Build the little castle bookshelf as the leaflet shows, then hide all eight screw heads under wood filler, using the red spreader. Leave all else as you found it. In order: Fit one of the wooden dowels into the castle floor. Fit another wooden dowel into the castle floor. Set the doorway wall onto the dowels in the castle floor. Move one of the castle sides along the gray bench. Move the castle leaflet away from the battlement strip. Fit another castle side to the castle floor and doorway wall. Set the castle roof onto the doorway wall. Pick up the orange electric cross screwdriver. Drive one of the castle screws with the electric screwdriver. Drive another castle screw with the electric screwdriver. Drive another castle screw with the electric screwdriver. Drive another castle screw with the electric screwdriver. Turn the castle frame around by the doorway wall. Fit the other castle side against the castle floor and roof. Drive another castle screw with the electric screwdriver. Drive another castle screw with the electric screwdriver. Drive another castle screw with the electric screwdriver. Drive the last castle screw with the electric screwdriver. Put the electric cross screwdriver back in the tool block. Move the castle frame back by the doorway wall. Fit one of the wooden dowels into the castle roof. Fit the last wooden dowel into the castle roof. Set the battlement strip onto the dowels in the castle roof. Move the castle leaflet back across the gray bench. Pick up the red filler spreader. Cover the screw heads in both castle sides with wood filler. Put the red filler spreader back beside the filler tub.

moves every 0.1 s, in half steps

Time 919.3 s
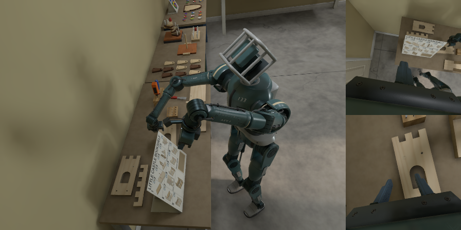C543 R414819555500592540600501499060e464736580 L472682399460591507517500599000e554674414

R502514498
hold
R500500500
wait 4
R500498500
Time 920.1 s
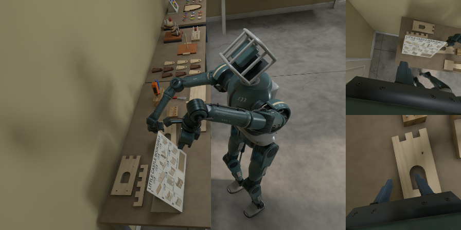C543 R414820555500591541600501499060e464737578 L472682399460591507517500599000e554674414

hold
hold
hold
R500520500
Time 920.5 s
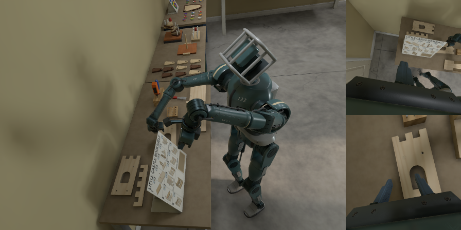C543 R414820555500591541600501499060e464737578 L472682399460591507517500599000e554674414

R500544500
R500566498
R498572498
R498568498
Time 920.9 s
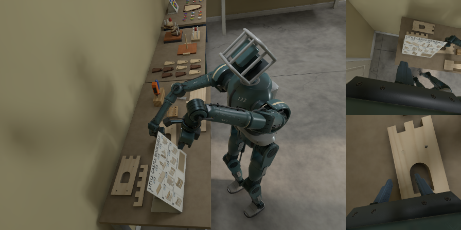C543 R414834555500591542600500499060e465745573 L472682399460591507517500599000e554674414

R500552498
R500534498
R500522500
hold
